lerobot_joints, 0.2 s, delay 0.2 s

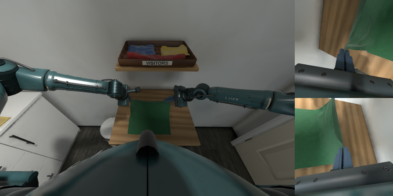R joints 75 52 -101 102 -97 26 -51, 509 -123 133, 37 59 -72, 89 0 46, 2. L joints 92 35 -117 107 50 -54 0, 512 114 136, 49 -10 -87, -87 -1 -49, 2. Torso joints 431. Base. Head 0 48. Camera 108 0 597, 67 0 -74, 0 -100 0
{"right_j1.pos": 75.3, "right_j2.pos": 51.7, "right_j3.pos": -101.1, "right_j4.pos": 101.7, "right_j5.pos": -96.6, "right_j6.pos": 26.1, "right_j7.pos": -51.1, "right_grip.pos": 2, "left_j1.pos": 91.8, "left_j2.pos": 34.6, "left_j3.pos": -116.9, "left_j4.pos": 107.4, "left_j5.pos": 50.4, "left_j6.pos": -54.4, "left_j7.pos": -0.2, "left_grip.pos": 2, "t1.pos": 430.6, "forward.pos": 0.0, "left.pos": 0.0, "turn_left.pos": 0.0, "pan.pos": 0.1, "tilt.pos": 48.0}

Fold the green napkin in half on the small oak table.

{"right_j1.pos": 75.0, "right_j2.pos": 52.0, "right_j3.pos": -101.5, "right_j4.pos": 103.2, "right_j5.pos": -101.1, "right_j6.pos": 26.2, "right_j7.pos": -48.3, "right_grip.pos": 3, "left_j1.pos": 91.4, "left_j2.pos": 35.3, "left_j3.pos": -117.3, "left_j4.pos": 108.5, "left_j5.pos": 49.4, "left_j6.pos": -53.9, "left_j7.pos": -0.9, "left_grip.pos": 3, "t1.pos": 430.6, "forward.pos": -0.2, "left.pos": -0.2, "turn_left.pos": 0.0, "pan.pos": 0.2, "tilt.pos": 47.9}
